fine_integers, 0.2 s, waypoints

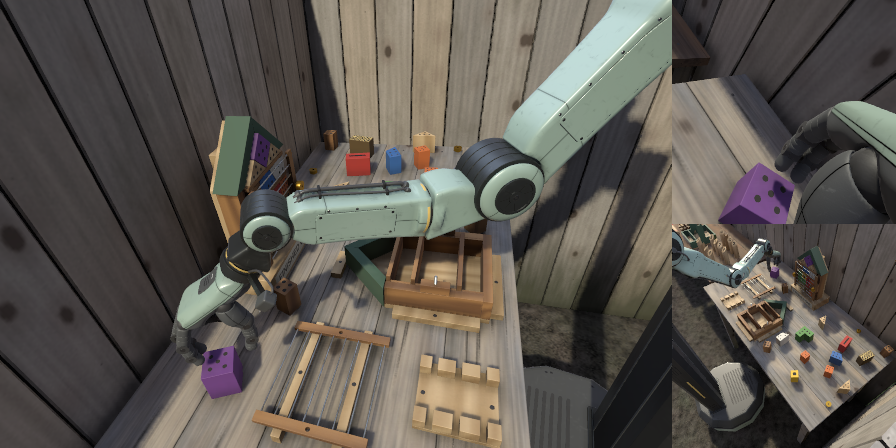R 662 442 101, -1 -1 -100, 83 55 -1, 69, tips 19 12 149, 31 100 150, 8 100 150, -13 48 79. Base. Camera 266 692 637, 41 -69 -59, -89 -44 -10
66242,44168,10055,14823,27693,-241,6871,1939,1224,14886,3096,10000,14988,800,10010,15009,-1332,4817,7933,0,0,0

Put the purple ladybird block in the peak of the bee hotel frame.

67397,45769,9335,13970,28132,31,6823,1959,1272,14886,3093,10017,14989,797,10025,15012,-1334,4818,7885,0,0,0
